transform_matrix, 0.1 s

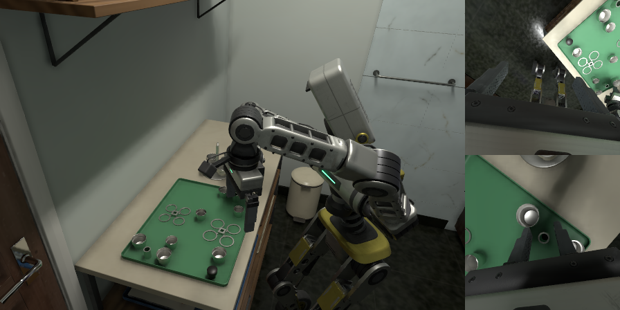R 314 -309 87, 12 -48 -87, -97 -24 0, 38. L 495 177 402, 0 0 -100, 0 -100 0, 110. Base. Camera 706 674 869, -30 -80 -52, -94 33 5
right matrix: 0.210 -0.970 0.120 0.314 -0.842 -0.242 -0.482 -0.309 0.496 0.001 -0.868 0.087; gripper: 0.038
left matrix: 1.000 0.000 0.000 0.495 0.000 -1.000 -0.001 0.177 0.000 0.001 -1.000 0.402; gripper: 0.110
base: 0.000 0.000 0.000

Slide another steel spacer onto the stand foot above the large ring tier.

right matrix: 0.209 -0.971 0.119 0.315 -0.843 -0.240 -0.481 -0.298 0.495 0.000 -0.869 0.080
left matrix: 1.000 0.000 0.000 0.495 0.000 -1.000 -0.001 0.176 0.000 0.001 -1.000 0.402
